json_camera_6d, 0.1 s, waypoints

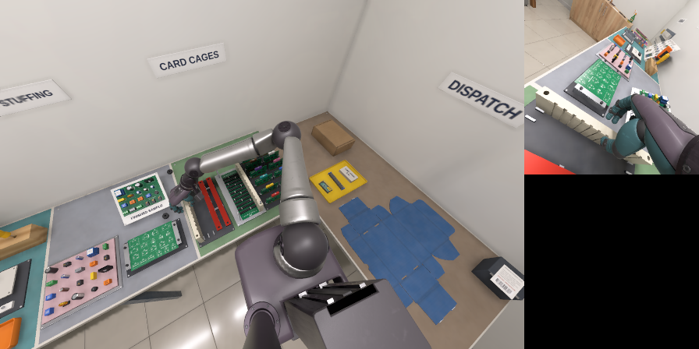R -339 145 781, 0 55 83, -88 40 -26, 33, tips 15 23 124, 24 70 125, 6 70 125, -10 40 66, -21 39 59. Base. Camera 826, 0 -55 -84
{"arm": {"position": [-0.339, 0.145, 0.781], "rotation": [0.477, 0.733, -0.484, -0.879, 0.398, -0.263], "gripper": 0.033, "thumb": [0.015, 0.023, 0.124], "index": [0.024, 0.070, 0.125], "middle": [0.006, 0.070, 0.125], "ring": [-0.010, 0.040, 0.066], "little": [-0.021, 0.039, 0.059]}, "base": [0.000, 0.000, 0.000]}

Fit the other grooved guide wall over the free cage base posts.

{"arm": {"position": [-0.337, 0.159, 0.802], "rotation": [0.477, 0.733, -0.484, -0.879, 0.398, -0.263], "gripper": 0.033, "thumb": [0.015, 0.023, 0.124], "index": [0.024, 0.071, 0.126], "middle": [0.006, 0.071, 0.126], "ring": [-0.010, 0.040, 0.065], "little": [-0.021, 0.039, 0.059]}, "base": [0.000, 0.000, 0.000]}
